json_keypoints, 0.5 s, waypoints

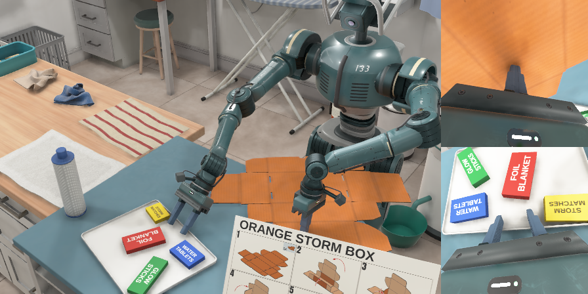R 773 -166 21, 71 -10 -69, -14 -99 0, 50. L 557 139 16, 20 -1 -98, 98 -1 20, 0. Base. Camera 1574 720 1086, -63 -55 -55, -64 77 -4
{"right": {"points": [687.5, -154.1, 103.7, 778.0, -130.9, 20.6, 768.3, -200.6, 20.4]}, "left": {"points": [533.2, 139.9, 133.4, 566.4, 138.7, 17.7, 546.8, 138.8, 13.8]}, "base": [0.0, 0.0, 0.000]}

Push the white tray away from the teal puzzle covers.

{"right": {"points": [662.7, -169.9, 101.8, 745.0, -145.2, 10.8, 734.8, -215.8, 10.3]}, "left": {"points": [534.3, 140.9, 126.3, 567.4, 140.8, 10.6, 547.8, 140.9, 6.7]}, "base": [0.0, 0.1, 0.000]}
